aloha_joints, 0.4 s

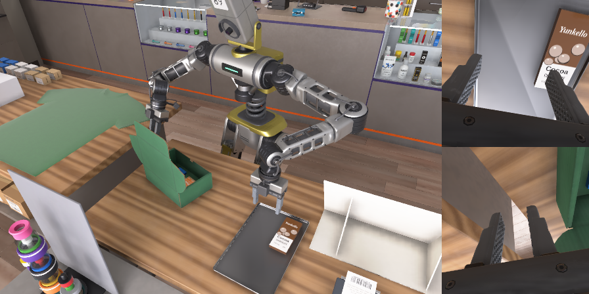R joints 42 48 -49 128 49 -100 59, 407 -196 139, 34 0 -94, -1 100 -1, 27. L joints 52 84 -65 109 81 -77 37, 365 414 107, 3 0 -100, -21 98 -1, 74. Torso joints 442. Base. Camera 965 883 892, -53 -61 -58, -73 68 -4
[0.905, 1.466, -1.130, 1.906, 1.420, -1.351, 0.650, 0.67, 0.738, 0.843, -0.848, 2.228, 0.851, -1.742, 1.034, 0.25, 0.442, 0.000, 0.000, 0.000]

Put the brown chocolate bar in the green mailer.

[0.828, 1.609, -1.163, 1.799, 1.519, -1.234, 0.444, 0.67, 0.738, 0.843, -0.848, 2.227, 0.851, -1.741, 1.033, 0.25, 0.442, 0.000, 0.000, 0.000]
